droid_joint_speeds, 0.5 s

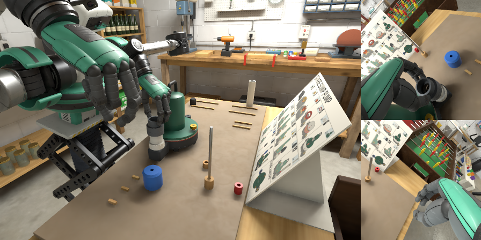R joints 101 68 -52 97 80 -93 21, 540 -353 1125, 0 0 -100, 100 8 0, 16, tips 15 32 124, 24 63 125, 6 62 125, -10 40 66, -22 39 59. L joints 113 20 -88 116 66 -83 82, 435 -81 979, 0 -2 -100, -96 27 0, 34, tips 15 -21 124, 24 -71 126, 6 -70 125, -10 -42 56, -22 -42 51. Torso joints 191. Base. Camera 757 -577 1254, -38 81 -43, 91 42 -3

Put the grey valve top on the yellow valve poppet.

[0.00, 0.00, 0.00, 0.00, 0.00, 0.00, 0.00, 0.83, 0.000, 0.000, 0.000, 0.000, 0.000, 0.000, 0.000, 0.000, 0.000, 0.000, 0.000, 0.000, 0.000, 0.000, 0.000, -0.09, 0.12, 0.00, 0.03, 0.00, 0.26, -0.41, 0.80, 0.000, 0.000, 0.000, 0.000, 0.000, 0.000, 0.000, 0.000, 0.000, 0.000, 0.000, 0.000, 0.000, 0.000, 0.000, 0.000, 0.000, 0.000, 0.000]
